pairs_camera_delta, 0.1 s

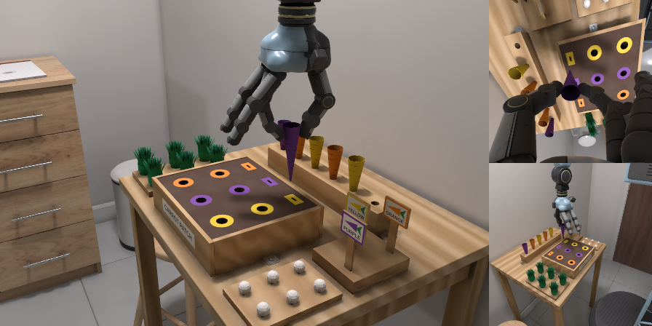R 83 -63 802, 0 91 42, -97 9 -21, 23, tips 0 -24 176, 30 110 169, 0 22 178, -30 110 169. Camera 472, 0 -91 -42

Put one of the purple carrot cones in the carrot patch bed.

position x=-35 y=+1 z=+4 rotation rx=+0.0 ry=-6.7 rz=-3.0 grip=-15 thumb thumb_x=+0 thumb_y=+4 thumb_z=-1 index index_x=+0 index_y=-3 index_z=+1 middle middle_x=+0 middle_y=-6 middle_z=-2 ring ring_x=+0 ring_y=-3 ring_z=+1
